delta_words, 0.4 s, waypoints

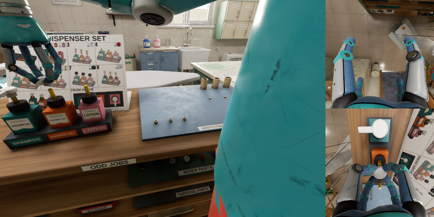R -300 101 320, 0 100 0, 47 0 88, 24, tips 0 -18 122, 18 0 122, 0 19 122, -19 0 122. L -456 -46 -141, 0 100 0, 53 0 85, 126, tips 0 73 123, 73 0 123, 0 -73 123, -73 0 123. Base. Head -58 31. Camera 277, 0 52 86, 100 0 0

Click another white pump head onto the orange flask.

R down 10 close 15t500520488i471500482m500471481r529500482 L right 0 tipaway 0 B500500500
